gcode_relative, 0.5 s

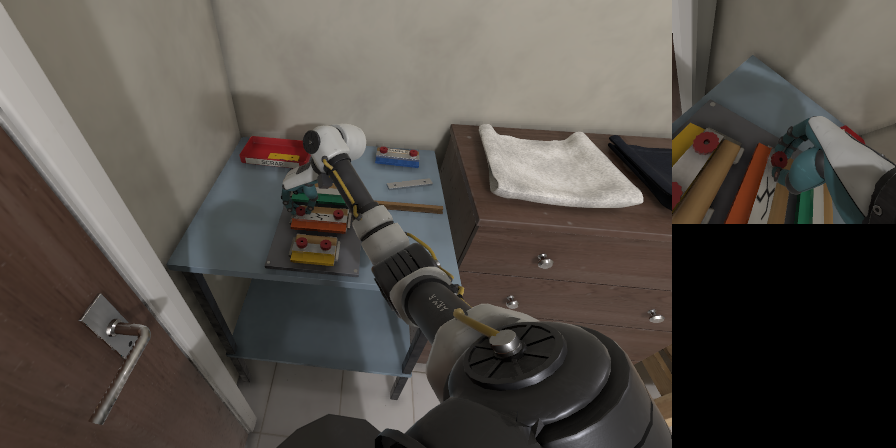R 576 -372 58, -1 -1 -100, 78 63 -1, 18, tips 15 30 124, 24 63 125, 7 61 125, -10 43 56, -22 42 51. Base. Head -39 44. Camera 69 -57 611, 53 -45 -72, -63 -77 2

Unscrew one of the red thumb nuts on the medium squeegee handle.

G91 G1 X0.5 Y0.5 Z0.7 A0.1 B-0.4 C28.8 S4.6
M100 (thumb) -2.5 -21.7 6.9
M100 (index) 2.3 11.4 3.1
M100 (middle) 1.0 6.8 2.8
